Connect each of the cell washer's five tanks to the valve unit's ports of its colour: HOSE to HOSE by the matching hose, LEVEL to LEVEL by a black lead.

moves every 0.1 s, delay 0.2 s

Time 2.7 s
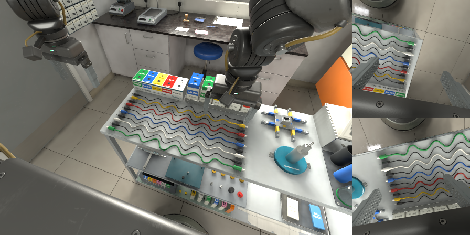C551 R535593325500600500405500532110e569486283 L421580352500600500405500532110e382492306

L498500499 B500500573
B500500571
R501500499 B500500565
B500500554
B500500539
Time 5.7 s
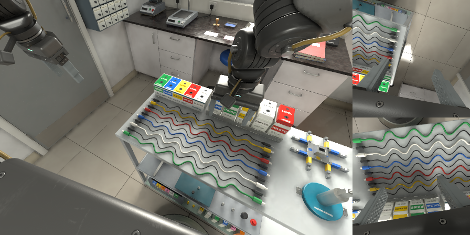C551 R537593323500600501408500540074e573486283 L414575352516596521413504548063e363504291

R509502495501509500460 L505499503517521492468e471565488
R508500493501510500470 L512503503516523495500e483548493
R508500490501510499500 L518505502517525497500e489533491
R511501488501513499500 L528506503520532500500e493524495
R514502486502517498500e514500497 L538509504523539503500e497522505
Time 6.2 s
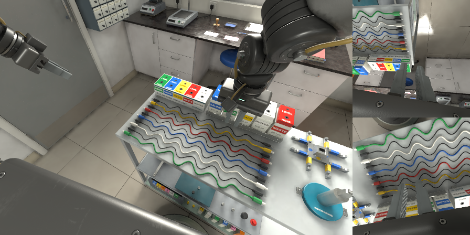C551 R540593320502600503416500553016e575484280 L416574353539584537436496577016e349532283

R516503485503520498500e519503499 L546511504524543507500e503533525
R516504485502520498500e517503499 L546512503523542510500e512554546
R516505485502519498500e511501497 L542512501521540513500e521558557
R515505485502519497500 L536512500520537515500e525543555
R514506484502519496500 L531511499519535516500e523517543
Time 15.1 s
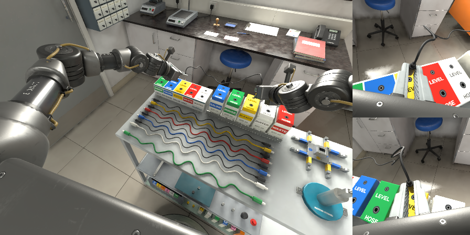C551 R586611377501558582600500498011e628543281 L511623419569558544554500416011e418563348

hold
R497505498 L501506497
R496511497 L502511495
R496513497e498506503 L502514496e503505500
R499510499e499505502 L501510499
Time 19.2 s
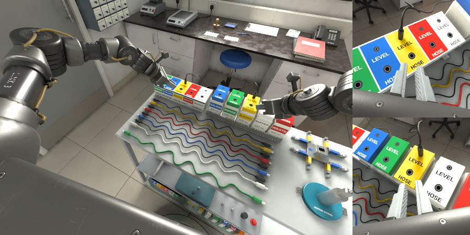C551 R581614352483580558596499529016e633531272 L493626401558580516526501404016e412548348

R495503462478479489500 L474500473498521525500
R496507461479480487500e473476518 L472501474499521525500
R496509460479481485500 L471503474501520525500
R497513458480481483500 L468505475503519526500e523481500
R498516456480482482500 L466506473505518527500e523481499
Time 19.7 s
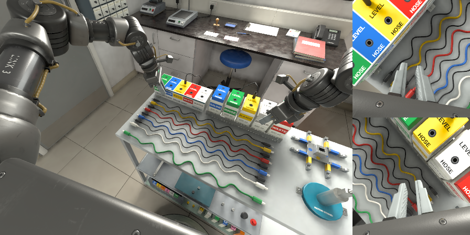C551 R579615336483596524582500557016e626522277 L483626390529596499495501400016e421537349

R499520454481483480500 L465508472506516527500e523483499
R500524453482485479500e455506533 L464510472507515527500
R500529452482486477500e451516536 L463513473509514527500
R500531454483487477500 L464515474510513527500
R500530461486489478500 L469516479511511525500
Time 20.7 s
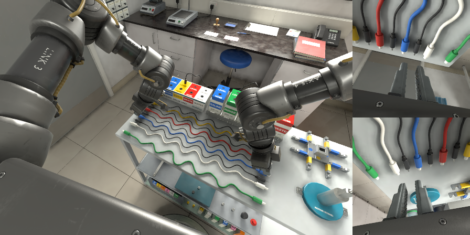C551 R578637297547584474548500588016e582534305 L453638368453584526451500413016e448534349

hold
hold
L500500500
R501505500 L500504500
R502513500500501500500 L499512500500499501500
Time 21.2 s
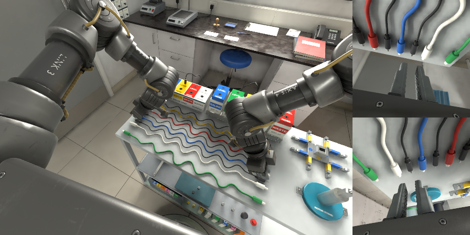C551 R578640297550582473547500588016e580536306 L452640367451582528450500413016e450535349

R502521500500502500500 L499521499
R501525500 L499526500
R500524500 L499525500
R500521500 L499520500
R500514500 L500514499
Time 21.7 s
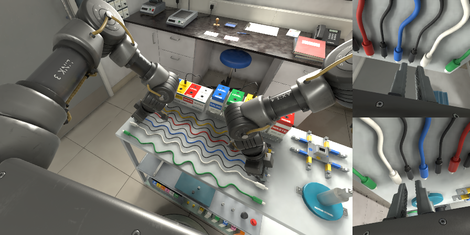C551 R579646297550582472549500587016e580541307 L452646367449582528451499413016e451541350

hold
hold
hold
R500501500500500500484 L501501500500500499484
hold
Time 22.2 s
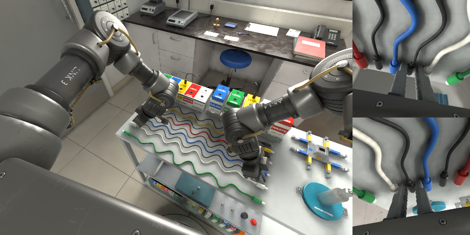C551 R579652297550582472549500587016e579547307 L451652367449582528451500413016e453546350

hold
hold
hold
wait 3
R499487502503501506500 L503487501497499494500
R499471505506502512500 L505471502494498488500
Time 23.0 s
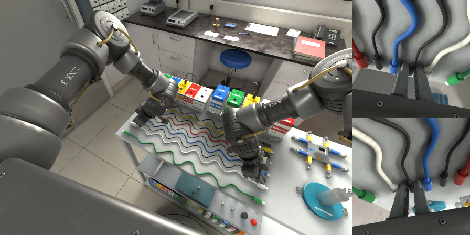C551 R579652297550582472549500587011e579547307 L452652367450582528451500413011e452546350

R500454511511505518500e556443476 L509454506490494481500
R500449514513509521500e565442465 L513448507488491477500e434461494
R501447520516512523500 L516447512488489475500e434469490
R502451524516513523500 L518451515490488474500
R503454528517513522500 L520454518491486474500
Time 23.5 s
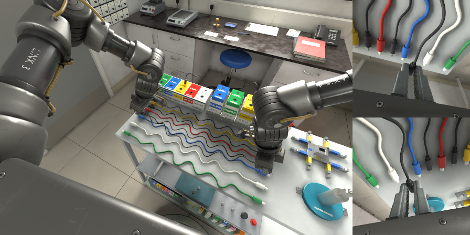C551 R579633302523596484558500582011e603525295 L456633370474596511460500408011e428530349

R504456529517514521500 L521455519492485474500
R505457531518515520500 L522457521493485474500
R507459533519516518500 L523459524495484474500
R510461537520516516500e535500457 L525462529496484474500
R512464542520517515500e529504463 L527464534498483474500
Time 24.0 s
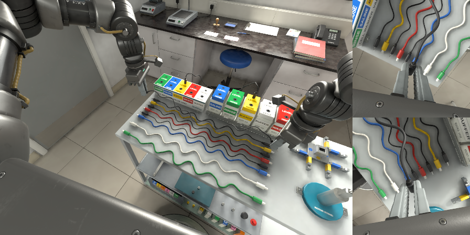C551 R581612316489599512575500566011e629517271 L466612379516599497483500401011e410525343

R516467549521518514500e523508471 L531467541500482475500
R520471554521519512500e518512480 L533471546501480476500
R525476560521520510500e512515490 L536476554502480478500
R528482565520521508500e506517501 L538482559504479479500
R529488568518521506500e499517512 L539488564505479482500
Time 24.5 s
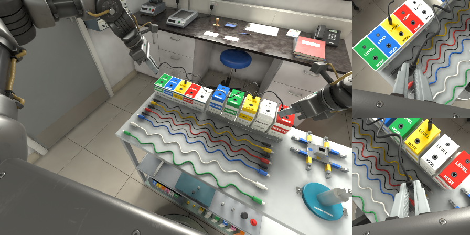C551 R589597340478585549591500541011e639521258 L481597399553585507514500401011e406530344

R528494570516520504500e492517523 L539494565505479484500
R520497572514519503500e483516534 L537499563506480487500
R508500572513518502500e475516542 L535503558506482488500
R489502568511515500500 L528507548506485491500
R471505562509511499500 L520511536505488493500
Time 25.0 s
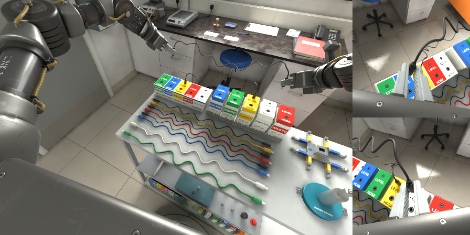C551 R600593369490569571599501512011e637527265 L497593426566569530542500409011e418539348

R453506551506507499500 L511514520503492496500
R441507541 L505517508502496498500
R434509532 L500519498501498499500
R432512525501500500500e447510536 L497522492
R435518513502500500500e454511528 L491531484501500499500
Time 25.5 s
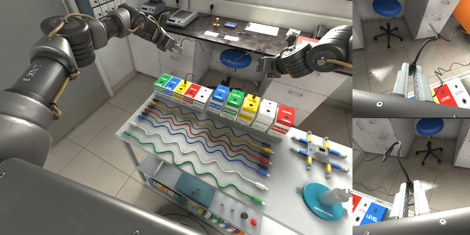C551 R580595396501561579600500498011e613534291 L504600438566561543554500416011e430549351

R442523500503500500500 L488539477502501498500
R459527486503500500500 L485544472502500497500
R475527480503500500500 L487541473
R489525482 L491535481501500498500
R496522489 L496526489
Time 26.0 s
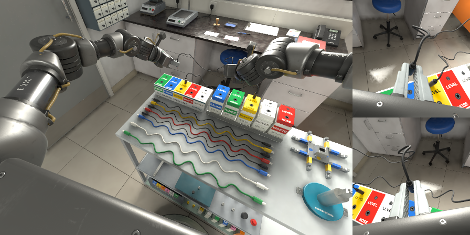C551 R557606396502558581600500498011e600540300 L499617428568558545555500416011e415561348

R499514496 L499515496
L499507499
hold
L500499499
hold
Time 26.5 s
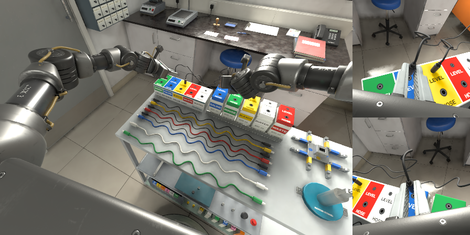C551 R555612393501558582600500498011e600544300 L497625425568557545555500416011e412565346

hold
hold
hold
R499503499 L501503499
R498507499 L502506498
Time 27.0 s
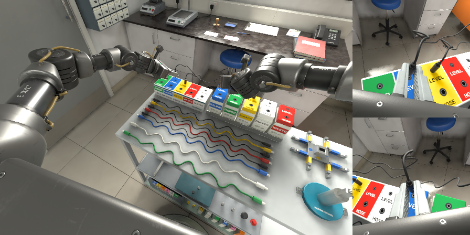C551 R555612393501558582600500498011e600544300 L497624425568558545555500416011e412565347

R498509499 L502508498
R499509500 L501508499
R499508499 L500508500
R499508499 L500509499
R500509500499500500500 L500511500499500501500
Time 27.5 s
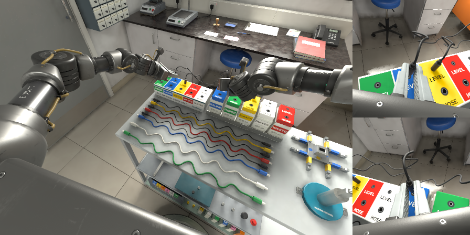C551 R555615393502558582600500498011e599546301 L498627425568558545555500416011e413567346

R500514501 L501516500498500502500
R500518502496500500500 L501518501498500503500
R501520502496500500500 L502520502498500503500
R501523502495499500500 L502524502497500504500
R501525503494499500500 L502526502
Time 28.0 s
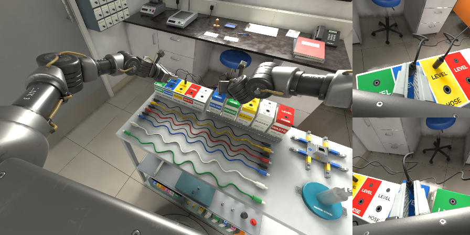C551 R555618395502558582600500497011e598549303 L498630426568558545555501416011e416569349

R501522502 L502523502
R500521502 L502522502
R500515502495499500500 L501516502497501503500
R500508501497499500500e499494500 L501509501497501501500
R500502501498499500500e501494500 L500503501498501500500
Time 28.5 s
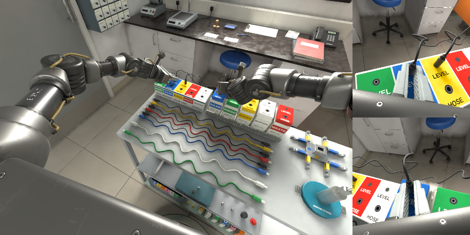C551 R555619396502557582600500497011e598551304 L499631427568558545555501417011e417570349

R500498500500499500500e502493499 L500498500500500499500
R500497500e502497500 L500497500
hold
hold
R500499499500500500500
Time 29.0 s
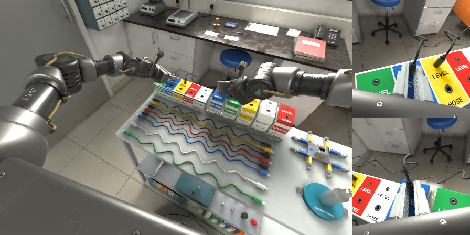C551 R554618393501558581600500499011e599548301 L498631424568558544555500416011e414569346

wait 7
R500499499500500500510 L500497500501500499510
R500499499500500500505 L500497500501500499505
hold
hold
hold
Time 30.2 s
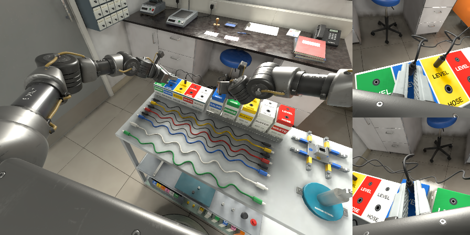C551 R554618393501558581600500499021e599548301 L498631424569558544554500416011e414569346

hold
hold
R500497490499499500500 L493500493499501502500
R501492475497497500500 L482495484498504504500
R503488458492491499500 L473491473495509508500
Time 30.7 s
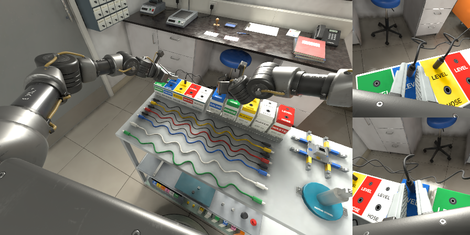C551 R554618393501558581600500499016e599548301 L498630425569557545555500416016e414569347

R506488446485485498500 L470490463493515513500
R508491444480480497500 L473492461491520518500
R510495448478478496500e525469479 L477495463491522521500
R511498453477478495500e516470483 L481497467492522523500
R512499456477478493500 L483499469494522523500
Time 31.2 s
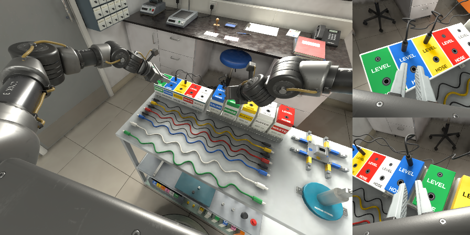C551 R556614372487573567598499519016e613535292 L486626411564573525536501407016e406555346

R513500457478478491500 L483499471495522523500
R514501457478478489500 L483499472497522524500
R516504456478479487500 L483500474499520525500
R518507456479480486500 L482502475500520526500
R520512455479481484500 L480504476502519527500
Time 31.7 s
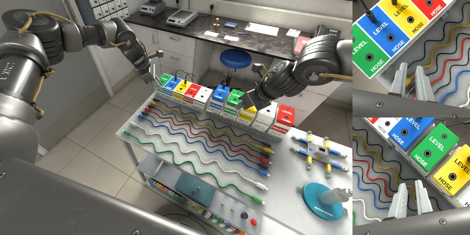C551 R562614352481593531585500552016e614524288 L478626397537593501501501400016e417540348

R521515454480481482500 L480505477503519527500
R523518454480482480500 L480507479505517527500
R525522454481484479500 L479510481507516527500
R526527455482486478500e470513520 L479512483509514527500
R527530456483486477500e468521522 L479514484510513527500
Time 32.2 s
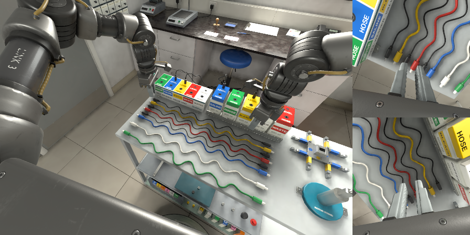C551 R572621330504600497565500576016e603519293 L468628386495600502472500404016e431531349

R525532460484488477500e462523523 L482515487510512526500
R522530467487490478500e455524523 L485517489510510523500
R515526476489493481500 L489517493509507518500
R509522485492495486500 L492517496507504514500
R505515493495498491500 L496512498505502508500
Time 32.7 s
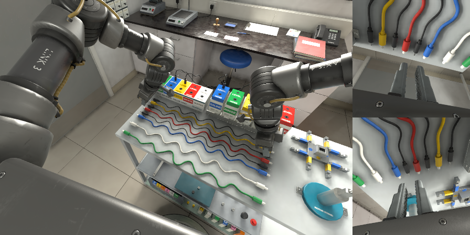C551 R583635312541588477549500587016e586530303 L460635380458588522453500412016e448535349

L499506499502501504500
R501502499500500499500
L500500499
hold
hold
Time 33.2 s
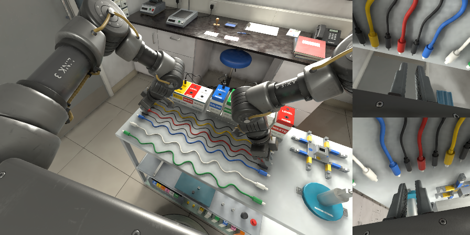C551 R585640309551582473547500588016e581535306 L458639379450582528451500413016e454538349

R500501500 L500502500
R500508500 L500509500
R501516500500501500500 L499517500
R501524501 L500524500
R501526501 L500526501
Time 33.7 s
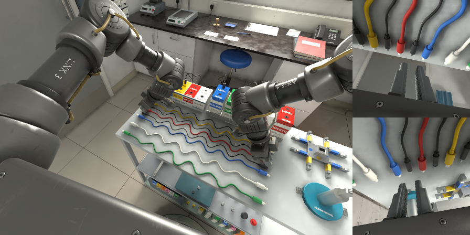C551 R585641309551582473547500588016e581536306 L458641379450582528451500413016e454539349

R500523500 L500523500
R500517500 L500518499
R500509500 L501510499
hold
R500501500 L500501500
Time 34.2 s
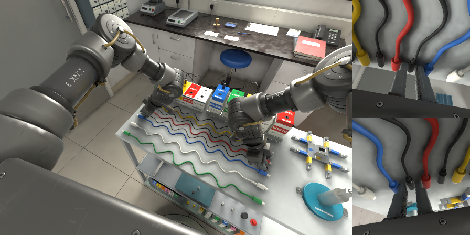C551 R585651309551582473547500588016e579545307 L458651379450582528451500413016e456548349

L500501500500500500500
hold
R500501500500500500484 L500501500500500500484
hold
hold
hold
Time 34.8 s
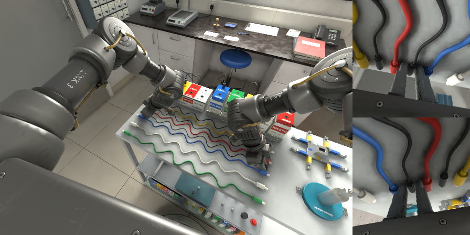C551 R585652309551582473547500588011e579546307 L458652379450582528451500413011e457549350

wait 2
R499487502503501506500 L502487501497499495500
R499472504506502511500 L503473502494498489500
R499456509510505518500 L506456505491495482500
R498451511512508521500e565452467 L508450505489492478500
R499448516515511523500e572461458 L510447509488489475500
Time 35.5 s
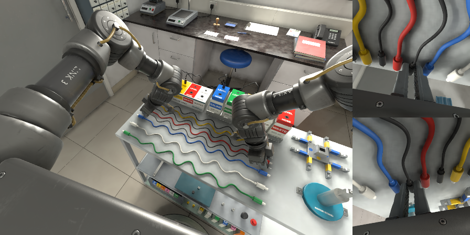C552 R585648309545586475548500588011e585540305 L459648379455585525452500412011e452544349

R500452519515513523500 L511451512489488474500
R502455522516514522500 L512455515490487474500
R501457524516514521500 L513457517492486475500
R501458525517514519500 L513458518493485475500
R503459527518515518500 L514459520495484475500
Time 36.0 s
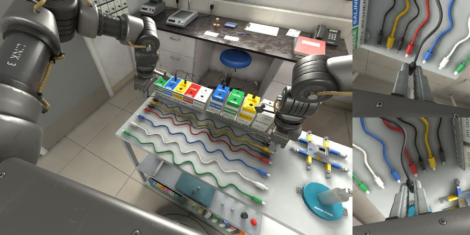C551 R585623318506600495565500576011e620521282 L464623385493600502469500405011e424527347

R506462529519516517500 L515462523496484475500
R508464533520517516500 L517464528497483475500
R511468538520518514500 L519467534499483475500
R514471543520518512500e518509478 L521470539501482476500
R518475550520519511500e513511486 L522475546502481477500
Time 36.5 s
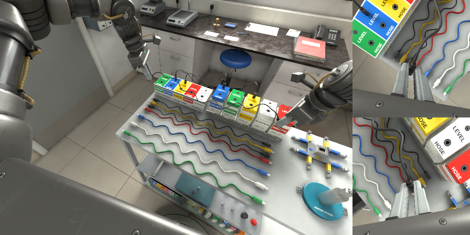C551 R587605331482595524580500559011e634520267 L471606395530595498493500400011e414527345

R521478555520520509500e508514495 L525479553503479479500
R525485560519522507500e502517506 L528486560504478481500
R527491565518522505500e495517516 L531491565506478483500
R522496569517522504500e486515528 L530498567507478484500
R512499571515521502500e477517539 L526503564507479486500
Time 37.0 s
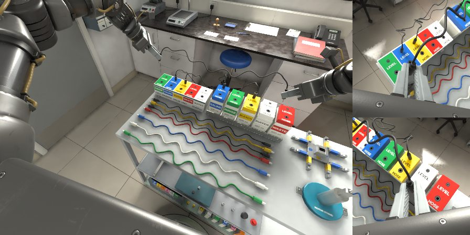C551 R597593357482577562596500527011e639528263 L483593420562577517528499404011e418537348

R491503565512517501500e468515546 L518510552506482489500
R470507557509513500500 L511516537505487492500
R451510543506507499500 L502523518504492496500
R441514528503503499500 L494528501
R440519509502500499500 L487537485501499499500
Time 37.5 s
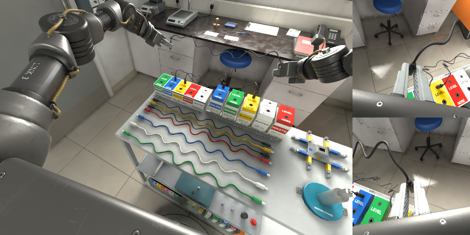C551 R595594387500562578600501499011e624534283 L492597444567562541553499415011e432549351

R447525494503500500500 L484543475502501498500
R463528482503500500500 L483545471502501497500
R478528479503500500500 L487540474
R491525483 L492533482501500498500
R497522490 L497525490
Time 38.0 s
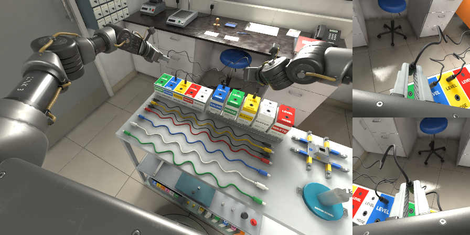C551 R573604389502559581600500498011e616542291 L486615436568559544555500416011e413562347

R499513496e500506500 L499515496
Re499501501 L499507499
hold
hold
hold
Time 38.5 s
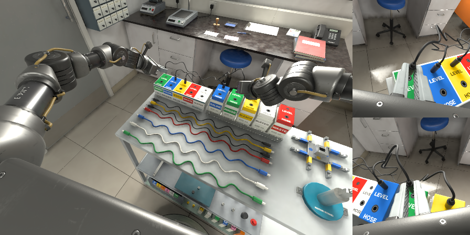C551 R570611385502558582600500498011e616545291 L484624433568558545555500416011e410567345

hold
hold
hold
R498504499 L502503498
R497507499 L503507497
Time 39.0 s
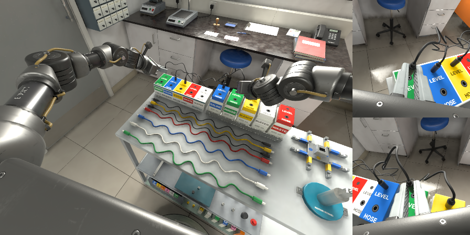C551 R571611385502558581600500498011e616545291 L484624433568558545555500416011e410567346

R497510499 L503509497
R499508500 L501508499
R500508500 L500508499
R500508500 L500509499
R500510500 L500511500499500501500
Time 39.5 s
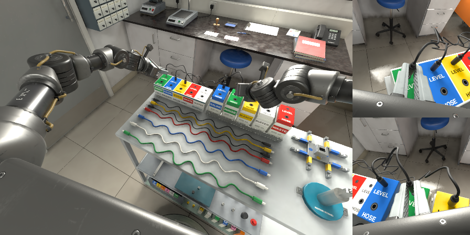C551 R570615385502558581600500498011e615547292 L485627432568558545555500416011e411569345

R500513501498500500500 L502514501498500502500
R500517501497499500500 L502516501
R500519502496499500500 L502519501498500503500
R500522502495499500500 L502522502497500503500
R500522503 L502523502
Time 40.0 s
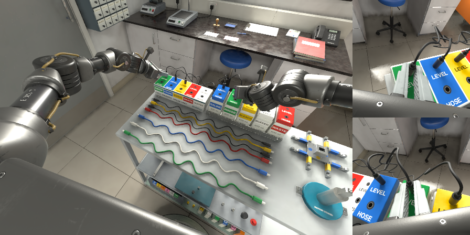C551 R570618386502558581600500498011e615550294 L485631433568558545555501416011e414571347

R500523503 L502524502496500503500
R500522503 L502522502
R500516502495499500500 L502516501496501503500
R500509501496499500500 L502509501498501502500
R499503501498499500500 L501503500499501500500
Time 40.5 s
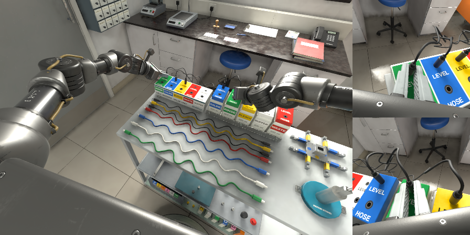C551 R570619387502557582600500498011e615551295 L486631435568558545555501417011e415571349

R499499500499500500500 L501499500500500499500
R499498500500500500500e499494501 L501497500
L501497500500500499500
hold
hold
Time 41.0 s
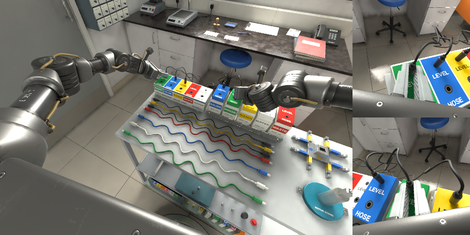C551 R570618385502558582600500498011e615549292 L485630432568558545555500416011e411570345

hold
L500499499500500500500
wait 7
R500498500501500501510 L500499499500500500510
R500498500501500501505 L500499499500500500505
hold
hold
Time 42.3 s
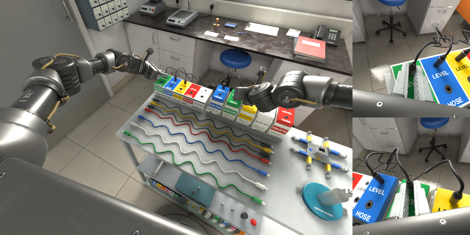C551 R570619385502558581600500498013e615549292 L485631432568558545555500416011e412570345

hold
hold
R500499496499499500500 L497499498
R499496482497497499500 L488495489499503501500
R499492467494494499500 L480491478497507504500
